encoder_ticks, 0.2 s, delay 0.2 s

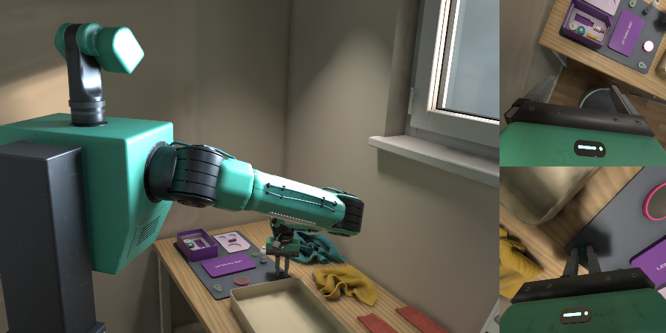R joints 60 50 -87 87 -110 68 -149, 582 -334 25, 0 0 -100, -17 99 0, 17. L joints 24 31 -33 132 -141 103 22, 475 140 219, 35 -24 -91, -53 -85 2, 110. Torso joints 734. Base. Camera -774 -633 812, 92 28 -28, 30 -95 2
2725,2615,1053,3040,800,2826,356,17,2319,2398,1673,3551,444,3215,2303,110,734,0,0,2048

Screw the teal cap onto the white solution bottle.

2735,2623,1057,3057,806,2840,359,7,2319,2398,1673,3551,444,3215,2303,110,734,0,0,2048
